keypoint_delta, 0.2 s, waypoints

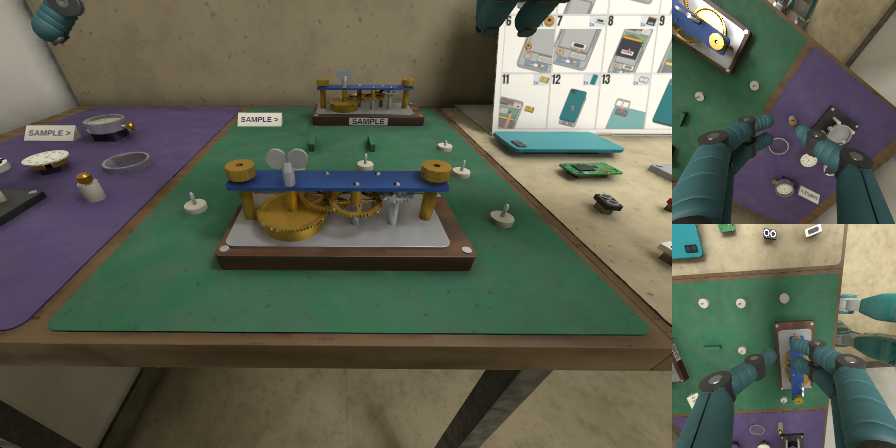R 108 -5 229, -1 100 -1, -2 -1 -100, 15, tips 0 -17 145, 12 16 146, -12 16 146. L -222 2 236, 0 100 0, -86 0 -51, 23, tips 0 20 145, 12 -19 146, -12 -19 146. Base. Head 0 37. Camera 165, 0 60 80, 100 0 0

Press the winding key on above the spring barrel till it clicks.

R519496504503499506503499497t500500500i500499500m500499500 L500500502496500494503501499t500500500i500500500m500500500 B500500500 E502498
